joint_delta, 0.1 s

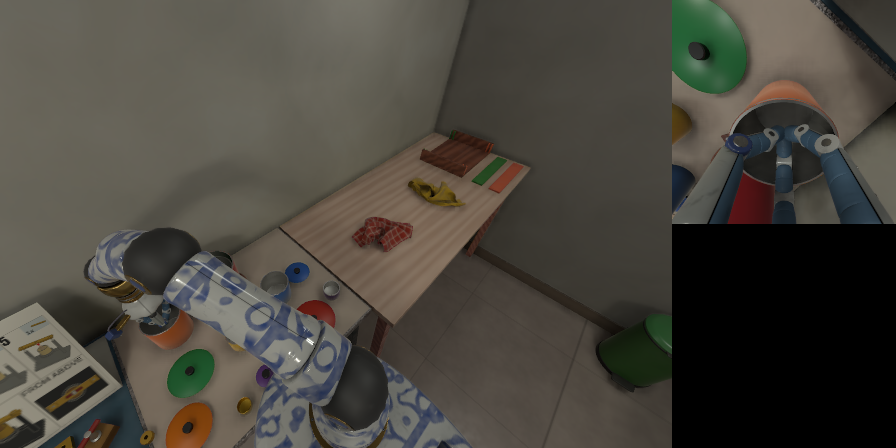R joints -22 55 1 73 -2 53 20, 586 222 87, -1 -1 -100, 100 8 -1, 0, tips 0 -7 147, 6 4 147, -7 4 147. Torso joints 587. Base. Head -44 45. Camera -1 95 812, 51 -49 -71, -69 -72 0

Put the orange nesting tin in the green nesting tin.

R500521499500500477500500t500504497i494497496m506497497
